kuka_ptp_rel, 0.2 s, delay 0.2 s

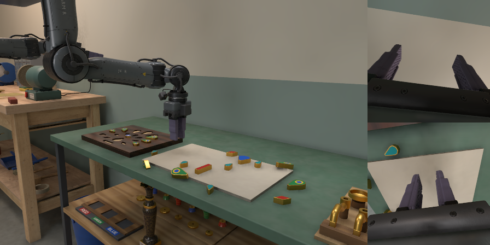R joints -5 -1 7 94 32 -89 48, 383 -324 67, -1 0 -100, 100 6 -1, 28. L joints -40 -6 6 135 -10 -15 -3, 413 246 340, 98 -3 -17, 4 100 4, 94. Torso joints 612. Base. Camera -305 -985 323, 72 66 -21, 68 -74 1

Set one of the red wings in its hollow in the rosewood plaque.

R: PTP_REL {A1 6.83, A2 2.35, A3 6.22, A4 -8.71, A5 -5.17, A6 1.32, A7 -5.65}
L: PTP_REL {A1 -0.04, A2 0.04, A3 0.05, A4 0.03, A5 -0.02, A6 0.01, A7 0.05}
